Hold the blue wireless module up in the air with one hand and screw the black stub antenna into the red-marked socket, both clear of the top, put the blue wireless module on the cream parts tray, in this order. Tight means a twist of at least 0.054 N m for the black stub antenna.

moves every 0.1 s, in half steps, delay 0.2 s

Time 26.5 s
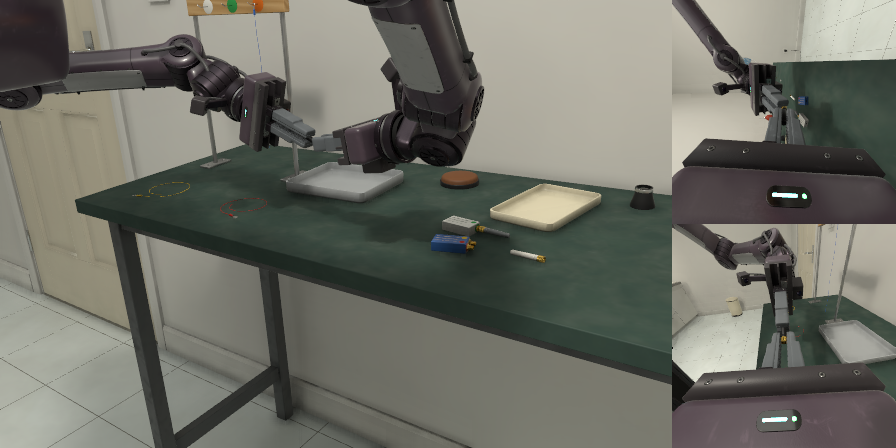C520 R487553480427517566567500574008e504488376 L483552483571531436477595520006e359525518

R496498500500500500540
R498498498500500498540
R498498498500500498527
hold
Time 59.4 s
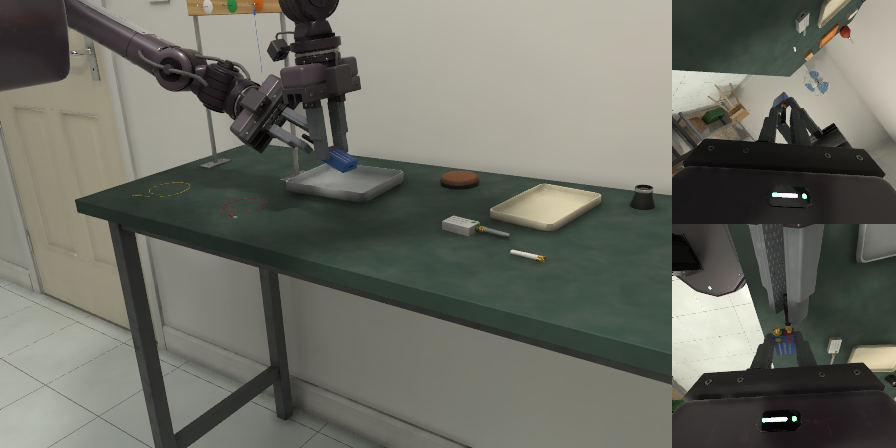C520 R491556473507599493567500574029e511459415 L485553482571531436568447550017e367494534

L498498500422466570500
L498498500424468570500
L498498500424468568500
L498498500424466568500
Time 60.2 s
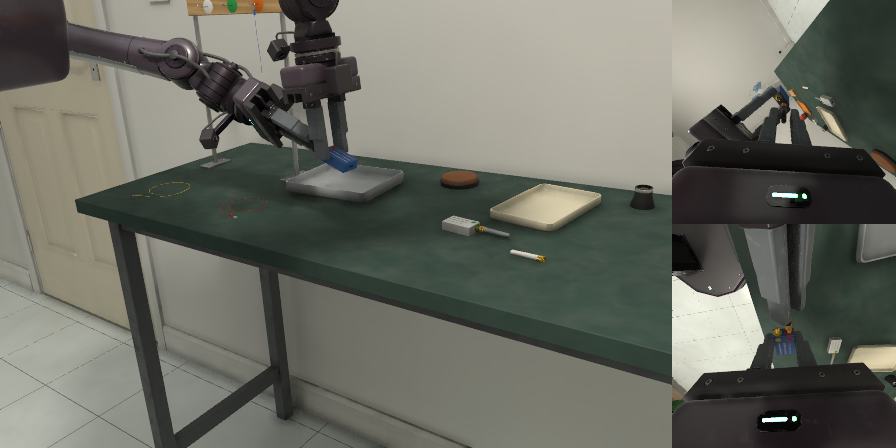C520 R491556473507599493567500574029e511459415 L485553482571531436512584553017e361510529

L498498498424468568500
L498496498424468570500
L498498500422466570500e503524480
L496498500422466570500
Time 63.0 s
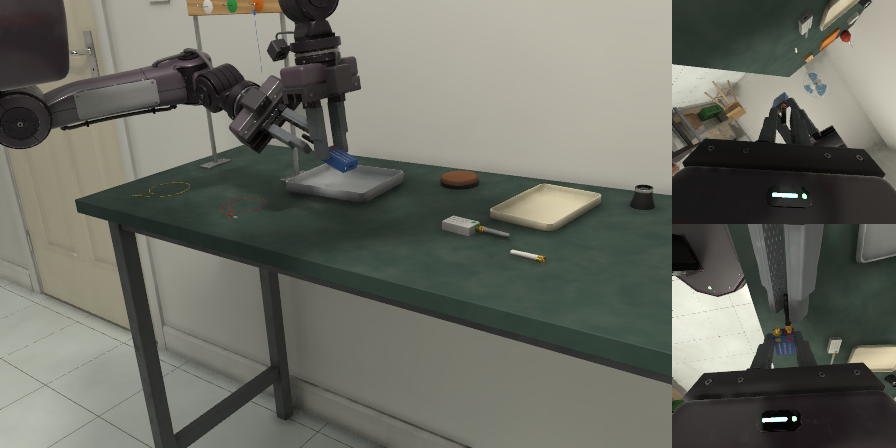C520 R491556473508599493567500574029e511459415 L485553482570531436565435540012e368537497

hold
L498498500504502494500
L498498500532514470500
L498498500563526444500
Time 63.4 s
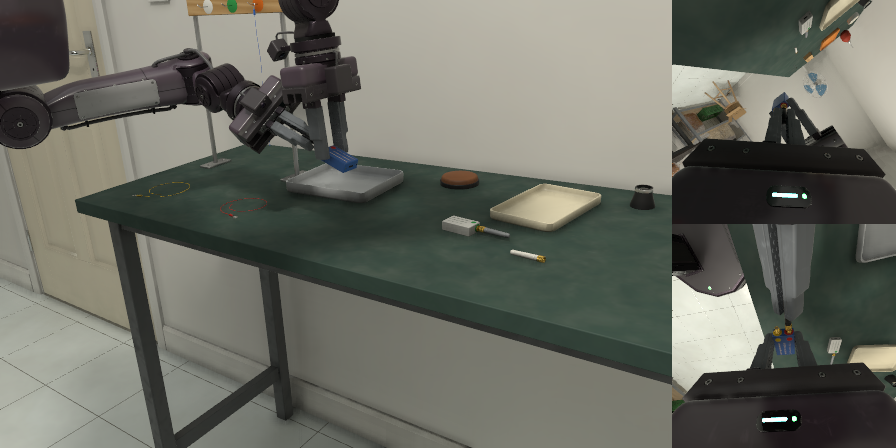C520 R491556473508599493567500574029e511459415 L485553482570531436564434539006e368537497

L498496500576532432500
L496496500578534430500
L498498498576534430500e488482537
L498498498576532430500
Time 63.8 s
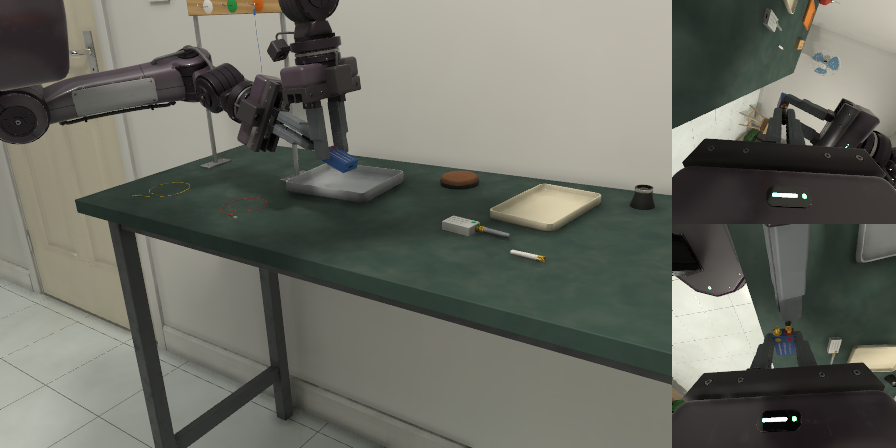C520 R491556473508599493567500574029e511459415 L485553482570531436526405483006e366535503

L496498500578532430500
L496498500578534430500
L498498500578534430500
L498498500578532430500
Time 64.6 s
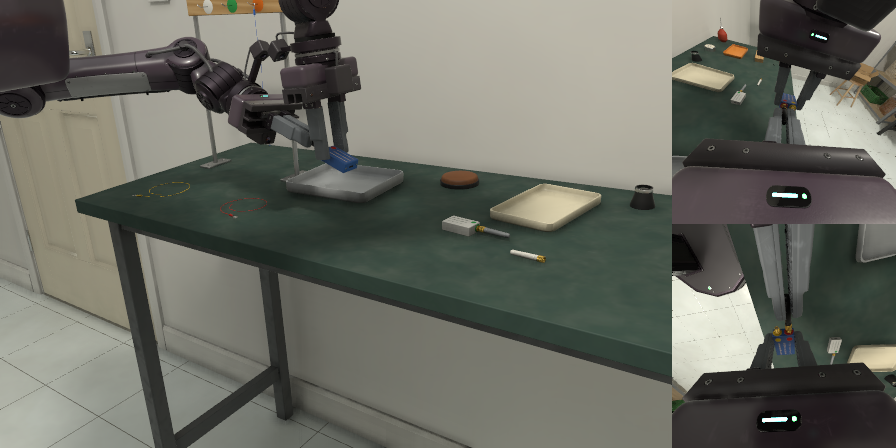C520 R491556473508599493567500574029e511459415 L485552482571531436432504427006e361526516

L498500502578532430500
L498498502578532432500
L498498500578532430500
L498498500578532430500
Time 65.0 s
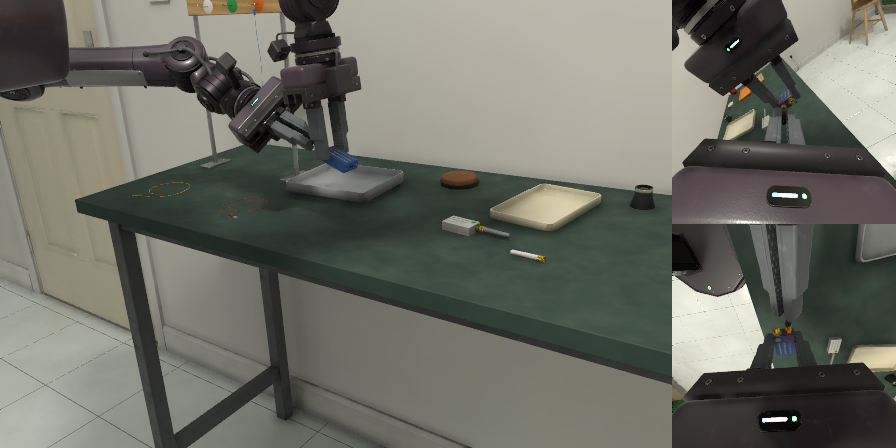C520 R492556473508599493567500574029e511459415 L485553482570531436439573468006e360520522

L498498500578532430500
L498498502578532430500
L498498500578532430500e509460523
L498498500578532430500
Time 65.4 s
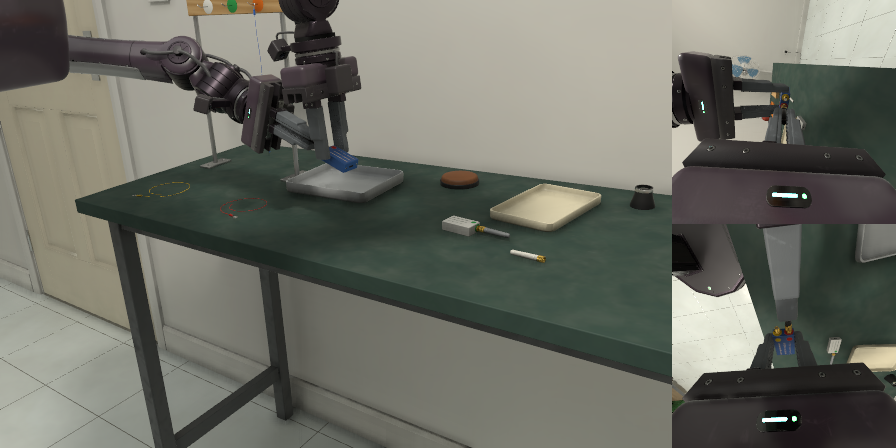C520 R492556473508599493567500574029e511459415 L485553482570531436487594531006e360513527

L500498500576534430500
L500498500576534430500
L498496500578532428500
L498496500578532428500
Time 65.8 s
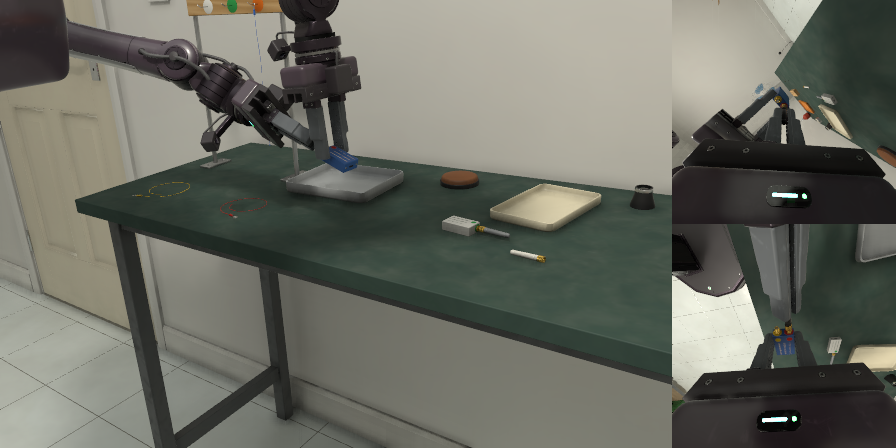C520 R492556473508599493567500574029e511459415 L485553482570531436543554573006e363505531

L498496500576534430500
L498496500576534430500
L498498498578532430500
L498498498578532430500
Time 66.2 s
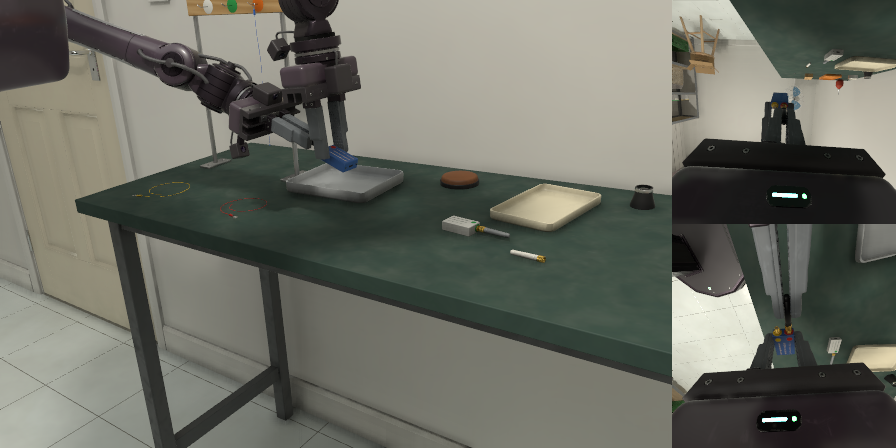C520 R491556473508599493567500574029e511459414 L485553482570531436571478567006e365497534

L498498500578534430500
L498498500572532434500
L498498500544520458500
hold
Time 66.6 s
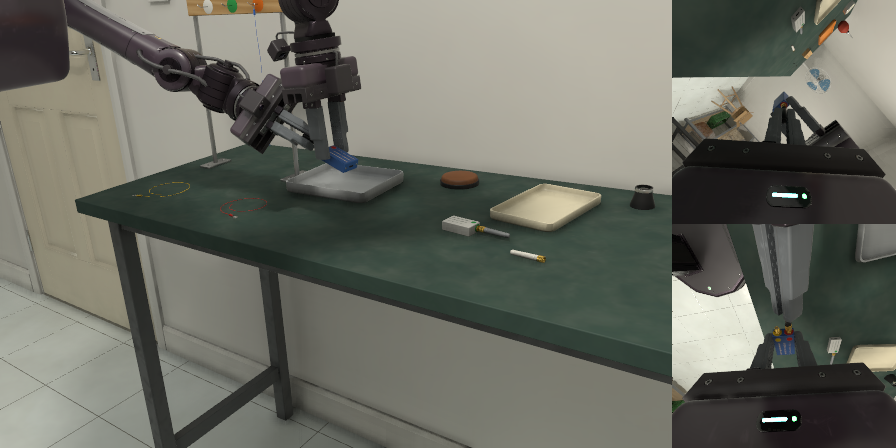C520 R492556473508599493567500574029e511459415 L485553482570531436553417519006e370490534

L496498500502500498500
hold
hold
hold
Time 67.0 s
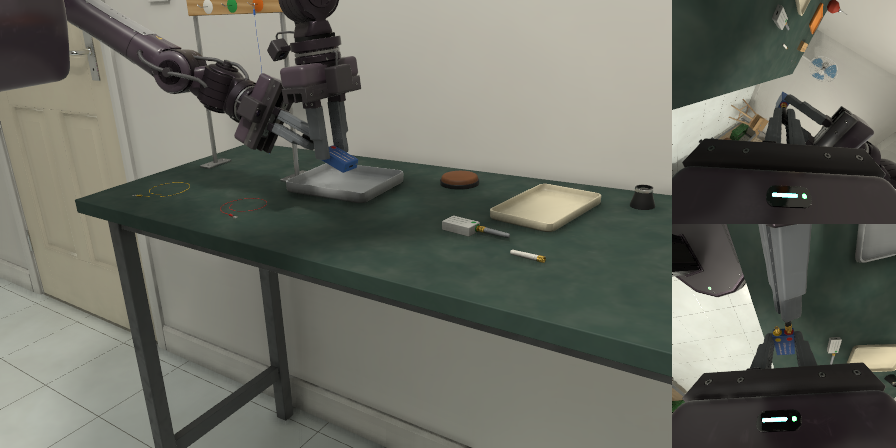C520 R491556473508599493567500574029e511459415 L485553482570531436548413511006e370489534

L500500498523510479500e539460490
L500500498546518459500e578418474
L498498500538516466500e570434470
hold
hold
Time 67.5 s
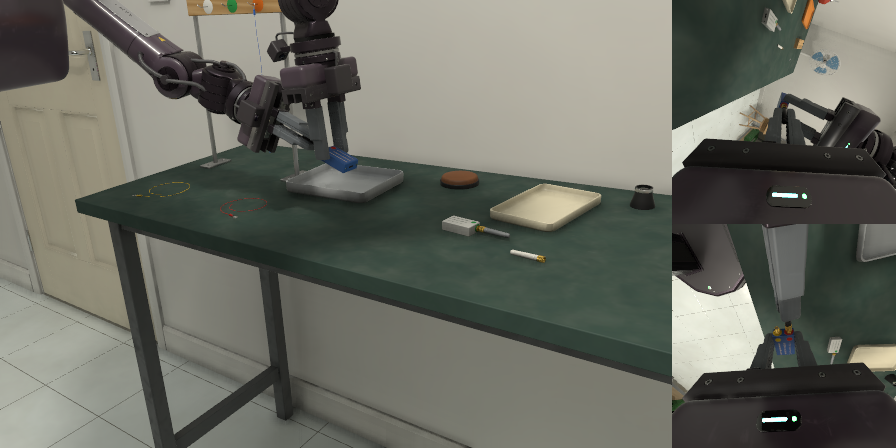C520 R492556473508599493567500574029e511459415 L485553482571531436531406490006e381477530

hold
L496498500
L498498498500500500524
hold
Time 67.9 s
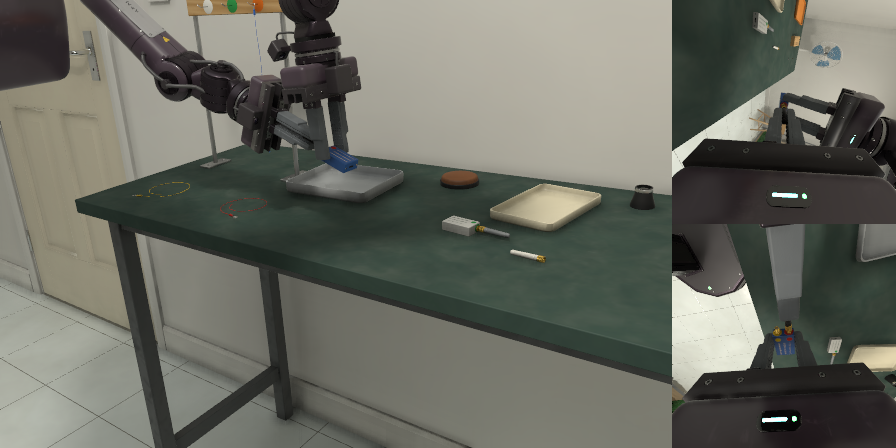C520 R491556473508599493567500574029e511459415 L485553482570531436529405487006e382476530

hold
hold
hold
hold
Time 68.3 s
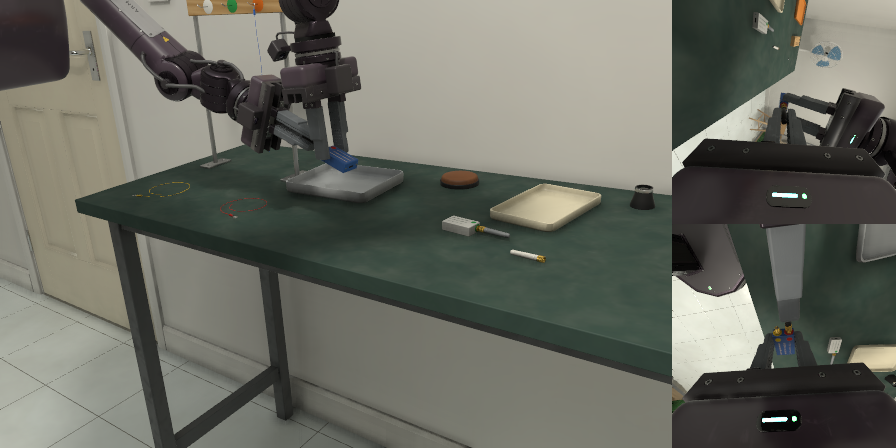C520 R491556473507599493567500574029e511459415 L485553482570531436529405487022e382476530

L496498500
L492496504
L483494511
R510502495500498498500 L473488522
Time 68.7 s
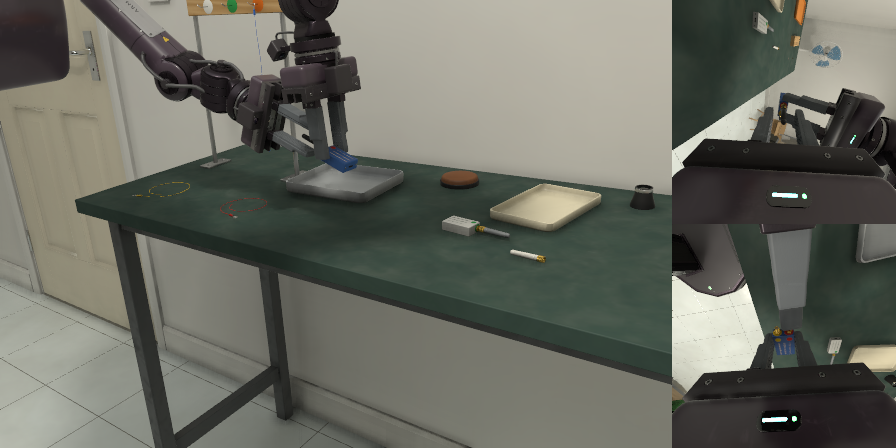C520 R491556473507599493567500574029e511459415 L484552482570531436529405487030e382476530

R527506492502492498500 L462482530
R556510495504478498500 L458480534e477474513
R586514507506462494500 L458482534
R605516520506450492500 L468484526
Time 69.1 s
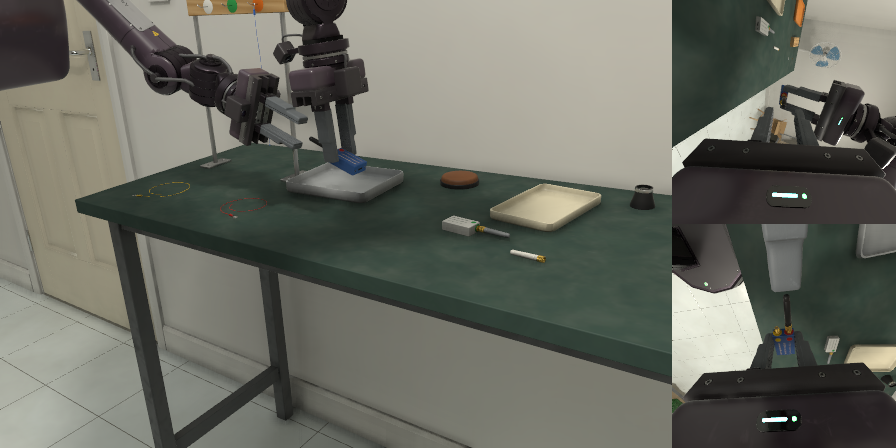C520 R498558472509599495560499580029e511460410 L477549489571531436529405487030e376471533

R612516533507442490500 L477490519
R616516537507438488500e504528494 L485494509
R616518537507436486500e504534500
R614522535505438484500e503534512
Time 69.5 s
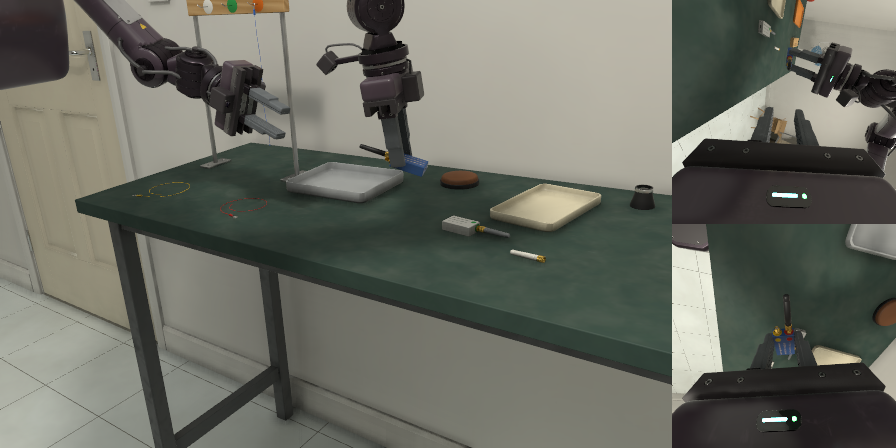C520 R523562478515599505522492597029e512464407 L472547493571531436529405487030e372468535

R614522537505438482500
R612524536503440480500
R610526538501440478500e499528544
R610528540501440478500
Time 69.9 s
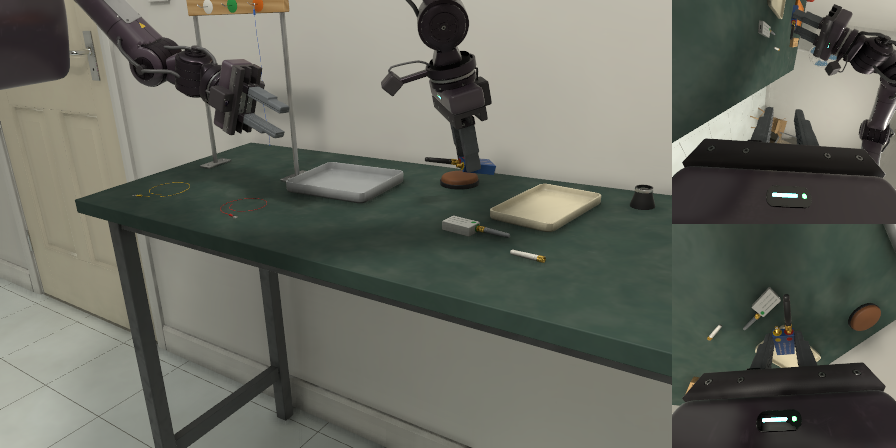C520 R549568485522596515475490596029e512469410 L473547493570531436529405487030e372468535

R606530536501442478500
R590532531501452480500
R567538524501464484500
R535534516501478490500
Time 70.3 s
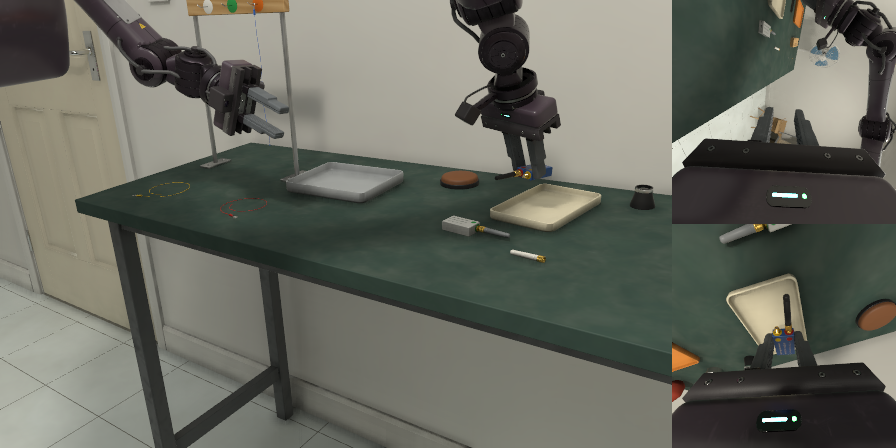C520 R573575493527593526437497578029e511476422 L472547493570531436529405487030e372468535

R510524509
R496512502502498498500
hold
R494498498
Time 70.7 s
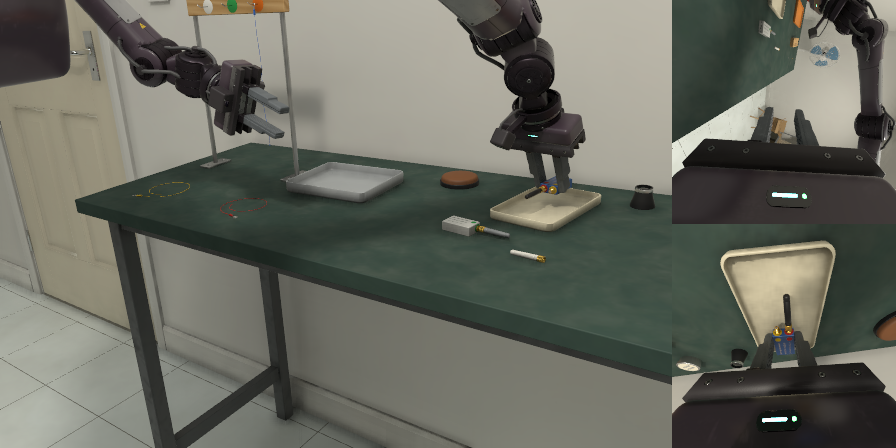C520 R578582495529591529430500571029e509482428 L472547493570531436529405487030e372468535

hold
hold
hold
hold
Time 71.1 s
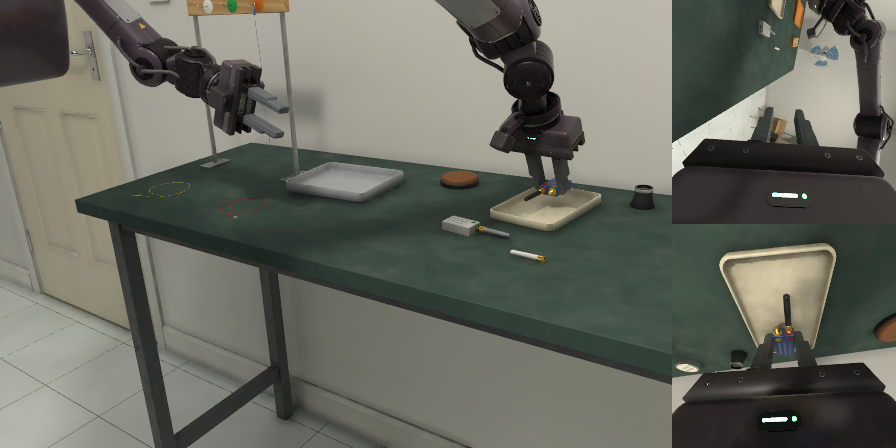C520 R578582495528591529429499571029e509482428 L472547493570531436529405487030e372468535

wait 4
R496502498
R496508498
R494514498
R494516498
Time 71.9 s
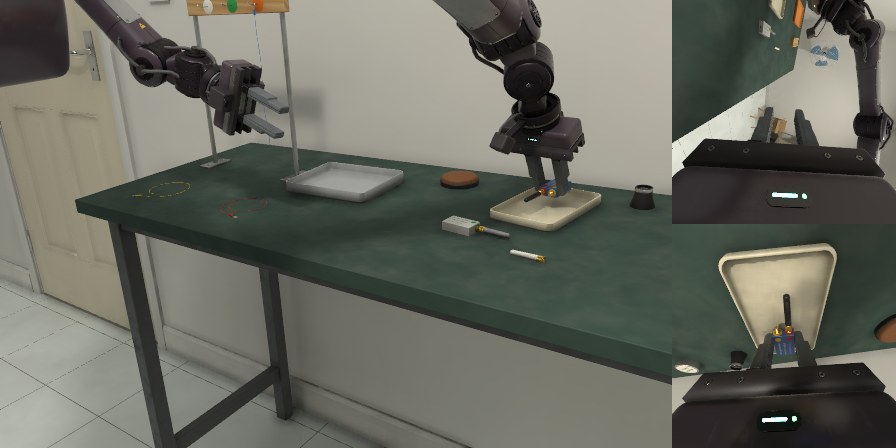C520 R578583495528591529430499571029e508483429 L472547493570531436529405487030e372468535

R496512498
R496508498
R496504498
R496500498
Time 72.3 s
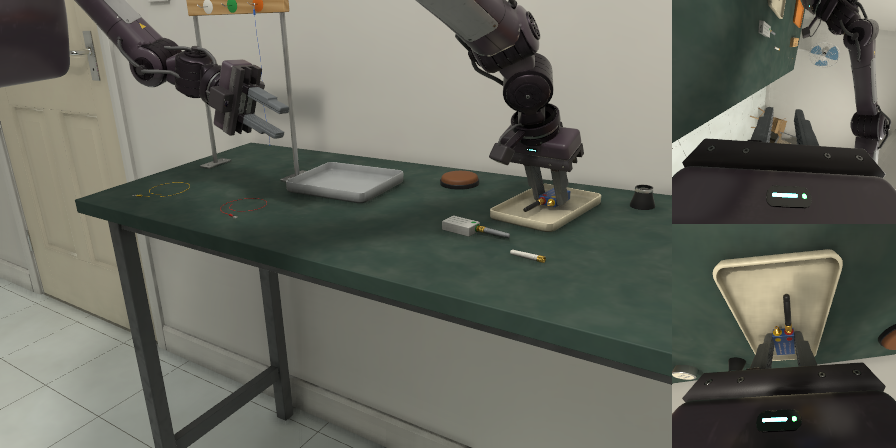C520 R578587495528591529430499571029e507486430 L472547493570531436529405487030e372468535

hold
hold
R496496498500500500519
hold
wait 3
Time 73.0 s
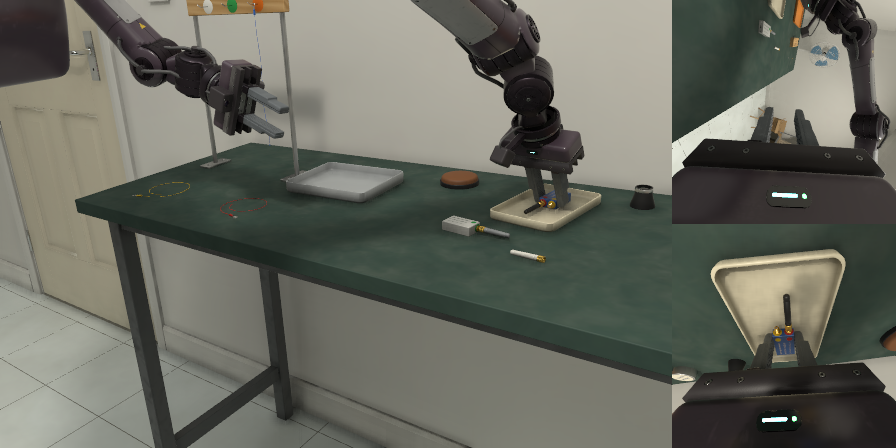C520 R578587495528591529430499571029e507486430 L472547493570531436529405487030e372468535

hold
R494494498
R494482498
R492466496
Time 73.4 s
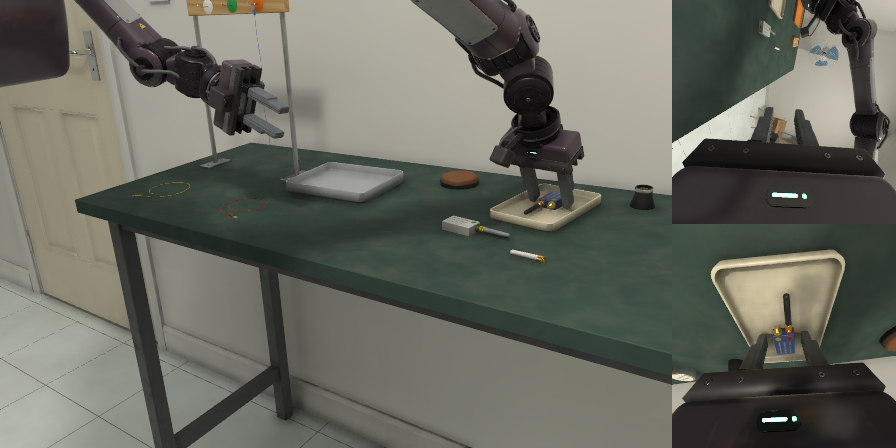C520 R578587495528591529430499571048e507486430 L472547493570531436529405487030e372468535

R484444493
R471426488
R461420484
R455426481498500500500
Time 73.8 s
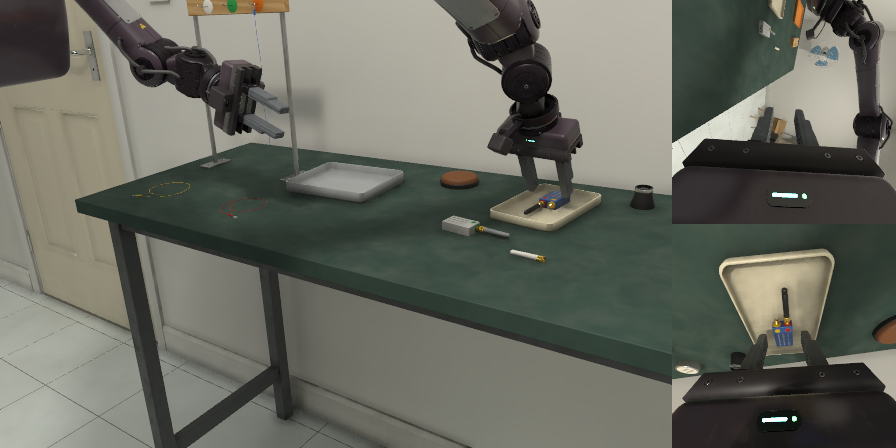C520 R576579494529591529430499571048e511477422 L473547493570531436529405487030e372468535

R463444486
R475464491
R486482495
R494494498500500500500
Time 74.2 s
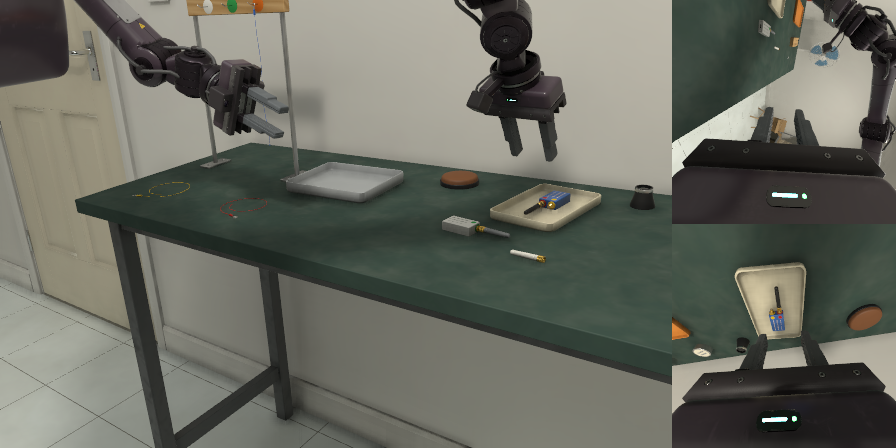C520 R568565491529591529430500571048e512470412 L472547493570531436529405487030e372468535

R496498500
hold
hold
hold
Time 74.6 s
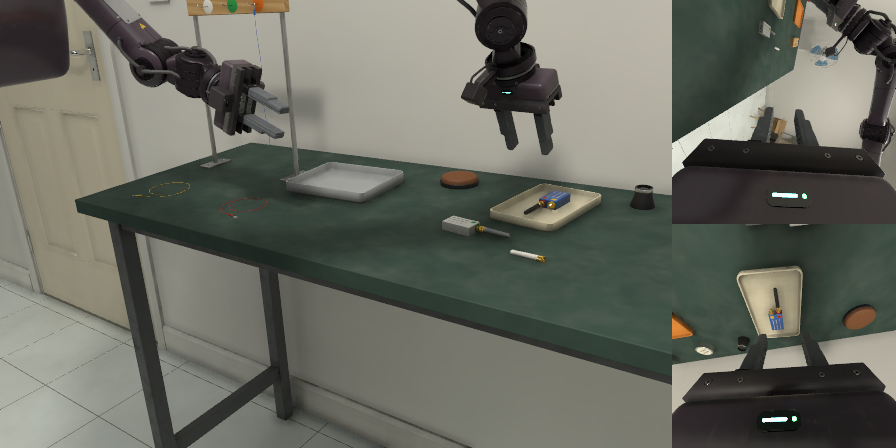C520 R567564491529591529430500571048e512469411 L473547493570531436529405487030e372468535

hold
hold
hold
hold
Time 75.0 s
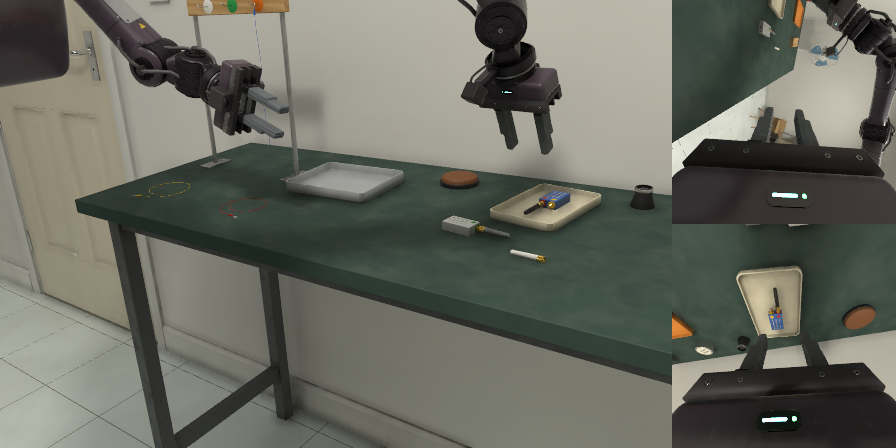C520 R567563491529591529430500571048e512469411 L472547493570531436529405487030e372468535

hold
hold
hold
hold
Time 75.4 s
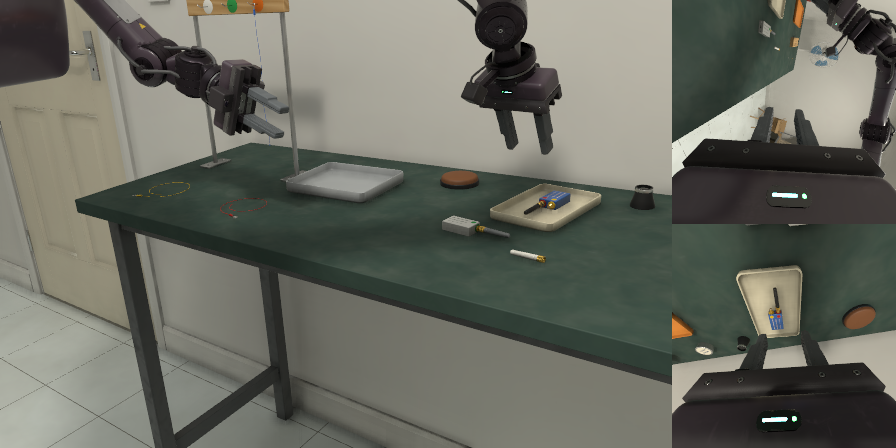C520 R567563491529591529429500571048e512469411 L472547493570531436529405487030e372468535

done
